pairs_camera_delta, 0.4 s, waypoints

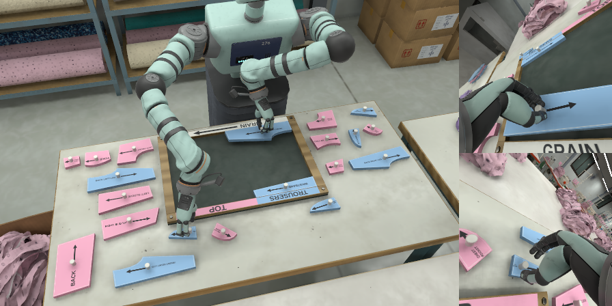R -116 208 1072, 1 65 76, -34 72 -61, 32, tips 13 17 104, 20 62 105, 6 62 105. L 116 -84 1320, -5 68 73, -63 -59 50, 5, tips 12 -28 104, 20 -46 106, 6 -47 105. Base. Camera 990, -1 -65 -76

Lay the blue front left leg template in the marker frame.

R: position x=+0 y=+0 z=+0 thumb thumb_x=+0 thumb_y=+0 thumb_z=+0 index index_x=+0 index_y=+1 index_z=+0 middle middle_x=+0 middle_y=+0 middle_z=+1 | L: position x=+4 y=+0 z=+13 rotation rx=+0.1 ry=+0.0 rz=+0.0 grip=-5 thumb thumb_x=+2 thumb_y=-5 thumb_z=-1 index index_x=-1 index_y=+3 index_z=-1 middle middle_x=-1 middle_y=+2 middle_z=+0 | base forward=+0 left=+0 turn_left=+0.0
